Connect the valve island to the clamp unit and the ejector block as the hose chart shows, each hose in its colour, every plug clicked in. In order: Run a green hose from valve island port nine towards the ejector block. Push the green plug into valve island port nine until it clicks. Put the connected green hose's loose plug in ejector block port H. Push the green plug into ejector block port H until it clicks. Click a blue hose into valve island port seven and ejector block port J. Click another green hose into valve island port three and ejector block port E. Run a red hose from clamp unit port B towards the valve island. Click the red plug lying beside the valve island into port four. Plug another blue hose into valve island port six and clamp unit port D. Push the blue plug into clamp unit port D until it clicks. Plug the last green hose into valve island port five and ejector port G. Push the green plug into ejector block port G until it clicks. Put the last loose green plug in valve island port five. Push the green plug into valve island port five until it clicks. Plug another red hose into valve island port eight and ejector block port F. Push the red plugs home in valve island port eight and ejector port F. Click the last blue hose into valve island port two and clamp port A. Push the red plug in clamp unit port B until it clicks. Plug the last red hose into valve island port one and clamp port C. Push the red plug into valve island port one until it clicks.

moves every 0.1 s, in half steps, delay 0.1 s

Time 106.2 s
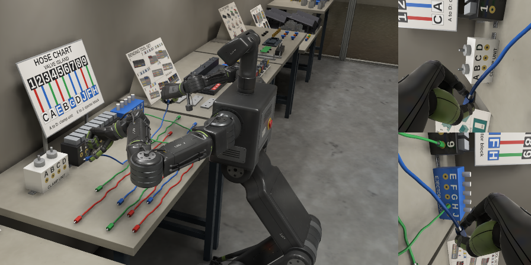C525 R478698754486568572401492488002t514535624i516559625m507545563r490543556l478541551e564666778 L420694613444572459565507424001t515466624i517443626m507455562r490457556l478458551e473664539

R540434504506468498500t501512496i502488496 L559430565497534499500t503479492
R533442507504470499500t501510497i501489496 L556438573500536500500e474470532
R523454510502470499500t501512496i502486495 L544456582499536498500
R516468513501468497500t501515495i502484494 L531478593499536498500
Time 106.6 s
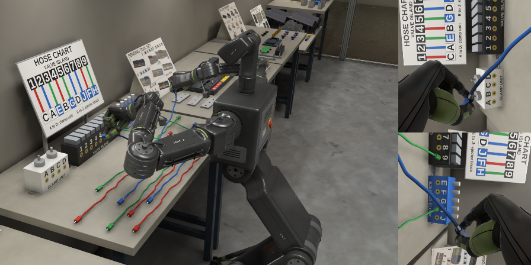C525 R485684755470566569406494466002t514535624i516559625m507545563r490543556l478541551e583662777 L431680628435572474543506410001t514466624i516443625m507455562r490457556l478458551e466659546

R505482519500468496500t502517494i503482493 L517502601499534498500t502482494i503518493
R493496526500468496500t502519493i503480492 L502524600499532498500t501488497i502512496
R478512532499470496500t502517494i503482493 L492540597499528498500t501489497i502511496
R466530534499470496500t502519493i504480492 L487546595501526497500t502487496i503513495e468522562
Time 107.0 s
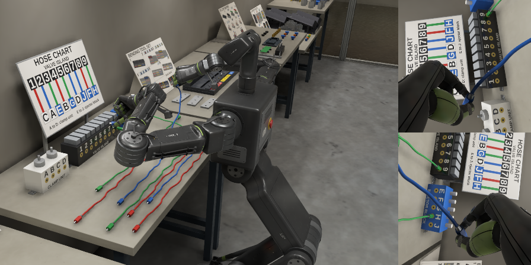C525 R484682760457567560417496445001t513536624i516559625m507545562r490543556l478541551e593662774 L434682650432573489520504402002t514466624i516442626m507455562r490457556l478458551e457661560

R456544541496468495500t503521492i504479491 L485548596501526497500t502484495i502516494
R450552543496468495500 L485550596501528497500t503482494i503517493
R448556543496470495500 L487550595501528497500t503480493i503519492
R447556542498468494500 L486548593501526497500t504478492i504521491
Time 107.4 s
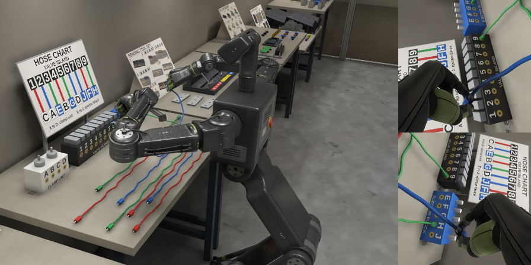C525 R474692768447570547431497428000t511536624i518558625m507545562r490543556l478541551e587662776 L431693672433574502501503400002t513466624i517443626m507455562r490457556l478458551e451666574

R447554542498468494500t505514496i500486495 L486548591501526497500
R447556540496470495500t505508498i499491497 L486548591501526497500t506478492e488518564
R447554540496470495500 L486548591502526499500
R447552540496470495500e416522504 L486546591502526499500
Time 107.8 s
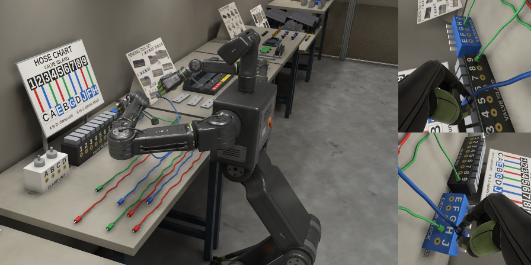C525 R462705777441574532449497414002t513535624i516559626m507545562r490543556l478541551e573668778 L428704693436576514482503402001t511466624i516443625m507455562r490457556l478458551e449671589

R453550535499474496500e416520500 L485546583501524497500
R461546526499482498500 L481550569501520497500
R473540514499490498500 L482546548502514499500
R485526506 L485536523
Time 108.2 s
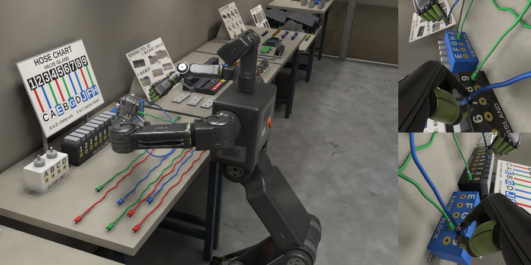C525 R452717784439576521463496407002t515535624i516559626m507545562r490543556l478541551e558672777 L424715711441577524466504406001t512466624i516443625m507455562r490457556l478458551e449674602

R494516500 L491522505
Rt500510497 L497510497t506481493i503517493
L499500496t506488496i502511496
Lt506490497i501509497
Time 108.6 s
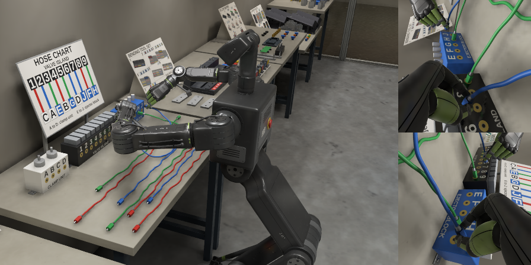C525 R451720785439576520464496407002t514535624i516559626m507545562r490543556l478541551e557673777 L423719713441577526465504407001t512466624i517443625m507455562r490457556l478458551e449676604

Lt505490497
hold
hold
R500494496 L500498494
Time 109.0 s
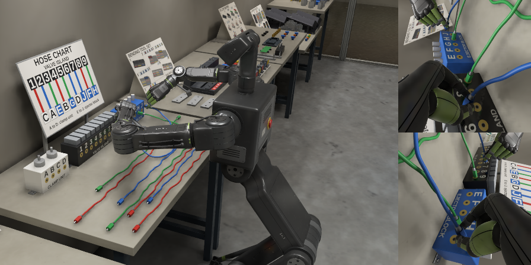C525 R450720785439576520464496407002t514535624i516559626m507545562r490543556l478541551e557673777 L423719713441577526465504407002t515467624i516443626m507455562r490457556l478458551e449676604

hold
hold
Lt501489497
hold
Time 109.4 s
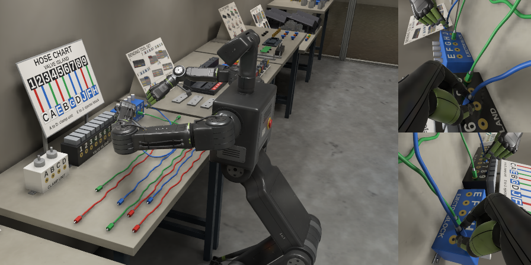C525 R450720785439576520464496407002t514535624i516559626m507545562r490543556l478541551e557673777 L422719712441577526465504407002t515467624i516443626m507455562r490457556l478458551e449676603

hold
hold
hold
hold
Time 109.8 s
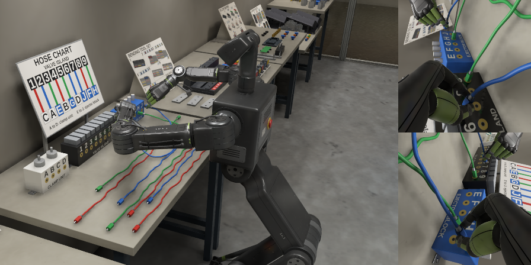C525 R450720785439576520464496407002t513535624i516559626m507545562r490543556l478541551e557673777 L422719712441577526465504407002t514467624i516443626m507455562r490457556l478458551e449676603

hold
hold
hold
R501502497499500496500 L502504499499498498500
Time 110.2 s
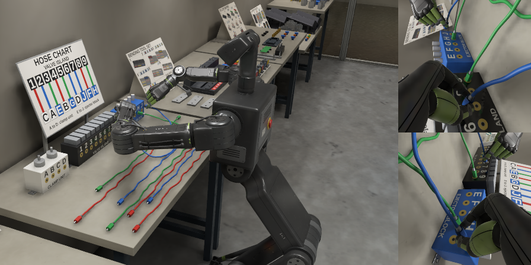C525 R450720785439576520464496407002t513535624i516559626m507545562r490543556l478541551e557673777 L422719712441577526465504407002t514467624i516443626m507455562r490457556l478458551e449676603

R499510498498500494500 L500512500499496498500
R496518500497498493500 L498522501499494496500
R494524500496498491500 L498526501499494496500
R496520500 L498524501
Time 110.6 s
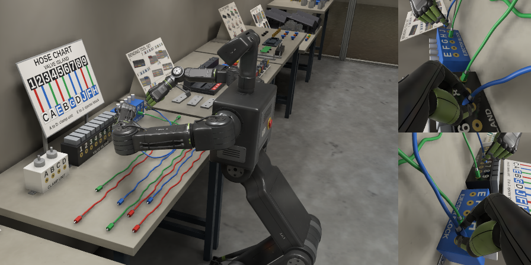C525 R449724785443580518465496407002t513535624i516559626m507545562r490543556l478541551e553675776 L422724713442578523468504405002t513467624i516443626m507455562r490457556l478458551e450678605

R497516499500500496500 L498516501
R496506500 L498506501
R494500500 L494500500
R490496502t500510497 L490498502
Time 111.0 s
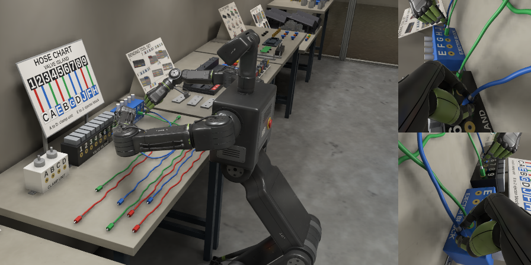C525 R448727786444581518464496407002t513535624i516559626m507545562r490543556l478541551e550675776 L421726714442578522468504405002t513467624i516443626m507455562r490457556l478458551e450679606

R490496502 L490496502
R490496502 L492496501
R492496501t500511497i502489496 L491496499t502487496i501510497
R492496501t500513496i502486495 L491498499t502485495i502512496
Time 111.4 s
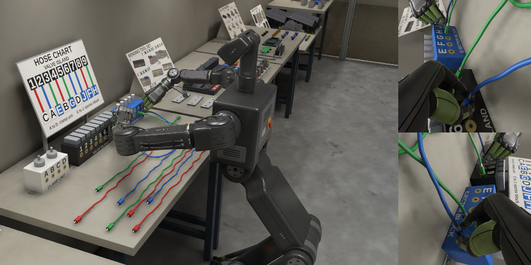C525 R447727786445581518465496407002t513535624i516559626m507545562r490543556l478541551e548676775 L419726714442579522468504405002t515467624i516443626m507455562r490457556l478458551e450679607

Rt500515495i502484494 L493498498t501483494i502514494
Rt501517494i503483494 Lt501482493i503517493
Rt501519492i503481492 Lt501480492i503519492
Rt502525490i504476489 Lt502475490i504524490
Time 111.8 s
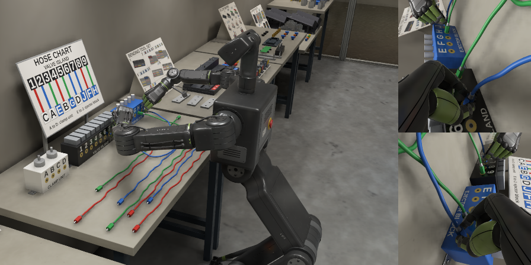C525 R447727787445581518465497407001t514535624i517558625m507545562r490543556l478541551e547676775 L419726714442578522468504405001t515466624i517443625m507455562r490457556l478458551e450679608

R494496500t502528487i504472486 L492498497t502471488i504528487
R489496504t503529487 L486498497t502471487i504529486
R481496507i505472486 L478498498t503470487
R476494509 L471498498
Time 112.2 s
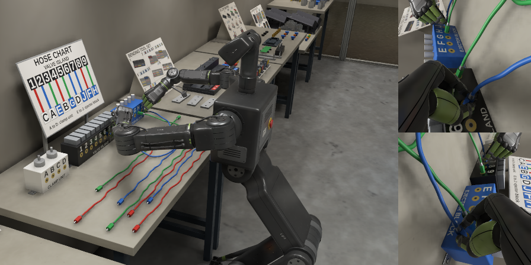C525 R446727787445582518465496406000t514536624i517558625m507545562r490543556l478541551e545676774 L418726714443579523468504405001t515465624i517443626m507455562r490457556l478458551e450679608

R476494509 L470498499
R476494509t504528487 L470498499
R476498511 L470500499
R478502510 L470504499
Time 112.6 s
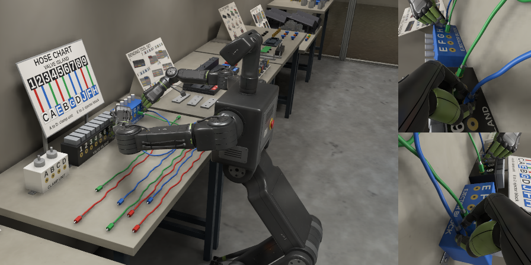C525 R444726788445582517465496406000t517537623i516559625m507545562r490543556l478541551e542677773 L417726715443579523467504406001t516465624i517442626m507455562r490457556l478458551e451679609

R483502506 L476506499t503472487i505530484
hold
R485502506
R489500504 L481502496
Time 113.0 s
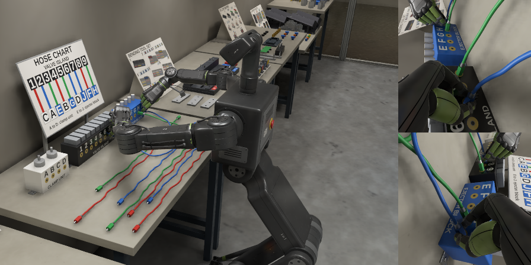C525 R444726788445582517465496406000t518537623i516559626m507545562r490543556l478541551e542677773 L417726715443579523468504405001t517465624i517443626m507455562r490457556l478458551e451679609

R496498500 L489500494
R503498497 L497500493
R507498495501502502500 L503498490
R508498493 L505498492500498500500
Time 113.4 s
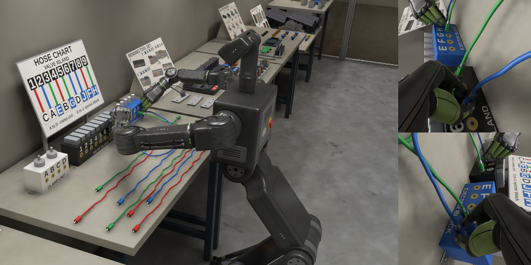C525 R444727788444581518465496407000t516537623i516559625m507545562r490543556l478541551e545676774 L417726715442578523468504405001t515464624i516442626m507455562r490457556l478458551e450679608

hold
Rt503525490i505473488
Rt504526489i506472487
Rt504528487i506471485
Rt503522491i504477490 Lt503478492i504523490
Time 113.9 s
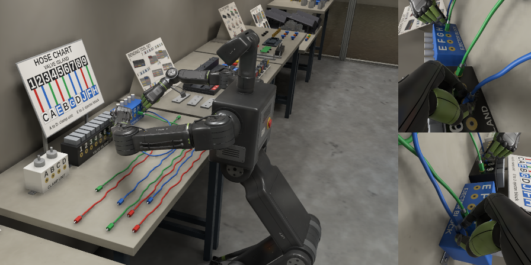C525 R445726787444581518464496407000t516537624i516559626m507545562r490543556l478541551e546676775 L417726715442578523468504405001t515464624i516442626m507455562r490457556l478458551e450679607

R503498497t501508498i501492498e493494498 L503498497t501492498i501508498
R503498497t500499500i499501500 Lt500501500i500499500
Rt499497500i498503500 L503496497t501503500i500497500
R503494497t500495499i499505499 L504494499t501505499i500496499
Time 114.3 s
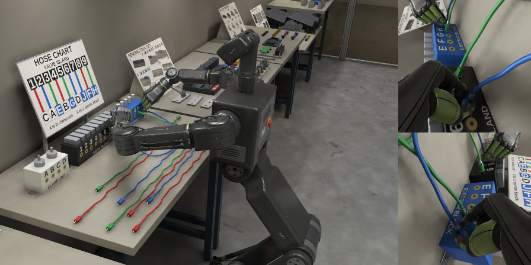C525 R445726787444581518464496407003t515535624i516561626m507545562r490543556l478541551e546675775 L417726714442578522469504405003t514466624i516440626m507455562r490457556l478458551e451679608

R505482496t500493500i499506499m500499505r500498504l500500503 L506482498t501507500i499494499m500501505r500502504l500502503
R509466495500502500500i499504499r500499504l500499503 L509468495500498500500t500504500m500501504r500501504l500501503e496480500
R518456495500510500500t500497501i500501500m500499508r500498507l501498506 L510456481500492500500t500502501i499497500m500501508r500502507l501502506e494474483
R526454494501518502500l500499504 L512452465500486500500m500500505r500500504l501501503
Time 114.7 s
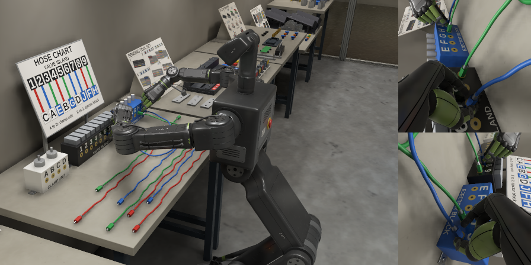C525 R446722787445581519463496407012t515528624i515566625m507544567r490542559l478541554e550673776 L418722714442578521470504405011t515472624i515434625m507456566r490458559l478459553e450676606

R531468497503526501500m500501504r500500503l500500503 L509466445501478502500m500500504r500500504
R531484497503532501500m500500502r500500502l500500502 L507486433501470502500m500500502r500500502l500500502
R531494497503536503500m500500502r500500502 L503500428501466502500t500501500m500500502r500500502
R531498497501536504500t500499500i500501500m499500502 L503500428501464502500m499500502r500500502
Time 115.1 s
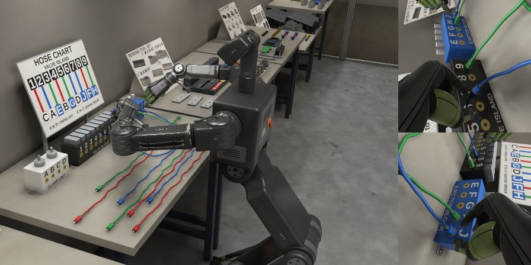C525 R452717787449580531445497417011t515528624i516566625m507544572r490541564l478540558e562669778 L420717702438578511487504401011t515472624i515434625m507456571r490459564l478460557e449677596

R532498499501536504500m499500502r500500502l500500501 L503500428501464502500m499500502l500500502
R532498499501536502500 L503498428501464502500m500500502r500501501
R529498497501536502500i499500500m500500501 L504500426498466501500r500501501
R529500497503538501500i499500500l501499501 L502498426499466503500i500499500m500500501l501501501
